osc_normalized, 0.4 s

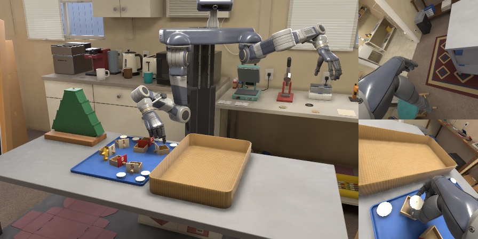R 305 -368 73, -1 25 -97, 100 5 0, 20, tips 15 22 125, 15 70 125, 6 44 66, -10 41 59, -22 41 54. L 366 472 336, 0 0 -100, -100 0 0, 96, tips 15 12 123, 21 -106 124, 4 -106 125, -13 -107 122, -28 -104 102. Base. Camera 1631 -737 629, -90 31 -32, 32 95 0

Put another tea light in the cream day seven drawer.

[-0.001, 0.006, -0.118, 0.000, 0.000, 0.000, 0.88, 0.000, 0.000, 0.000, 0.000, 0.000, 0.000, 0.000, 0.000, 0.000, 0.000, 0.000, 0.000, 0.000, 0.000, 0.000, 0.000, 0.000, 0.000, 0.000, 0.000, 0.000, -1.00, 0.000, 0.000, 0.000, 0.000, 0.000, 0.000, 0.000, 0.000, 0.000, 0.000, 0.000, 0.000, 0.000, 0.000, 0.000, 0.000, 0.000, 0.000]
